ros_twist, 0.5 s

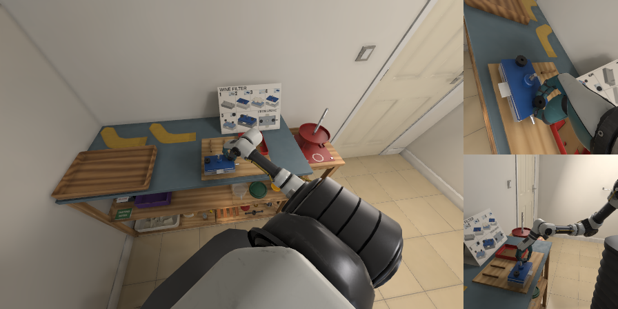R 449 -388 896, 0 1 -100, 99 13 0, 23, tips 14 28 124, 23 66 125, 6 67 125, -10 43 56, -22 42 51. Base. Head -41 50. Camera 50 -55 1539, 49 -42 -77, -65 -76 0

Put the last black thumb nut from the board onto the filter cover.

twist: {linear: {x: 0.002, y: -0.001, z: 0.000}, angular: {x: -0.01, y: 0.01, z: -1.87}}
gripper: {position: 0.009}
thumb: {thumb_x: 0.000, thumb_y: -0.002, thumb_z: 0.000}
index: {index_x: 0.001, index_y: 0.002, index_z: 0.000}
middle: {middle_x: 0.000, middle_y: 0.005, middle_z: 0.002}
ring: {ring_x: 0.000, ring_y: 0.000, ring_z: 0.000}
little: {little_x: 0.000, little_y: 0.000, little_z: 0.000}
cmd_vel: {linear: {x: 0.000, y: 0.000}, angular: {z: 0.000}}
head: {pan: 0.00, tilt: 0.00}
